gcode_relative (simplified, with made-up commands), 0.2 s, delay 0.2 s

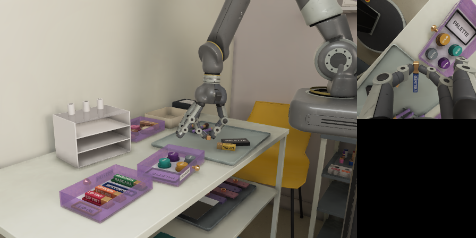R 438 26 108, 0 11 -99, 86 51 5, 9, tips 0 -18 175, 30 103 173, 0 14 178, -30 99 175. Base. Camera 91 1086 460, 38 -88 -26, -92 -40 1

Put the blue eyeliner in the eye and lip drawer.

G91 G1 X19.4 Y53.8 Z3.5 A0.9 B0.8 C9.0 S0.0
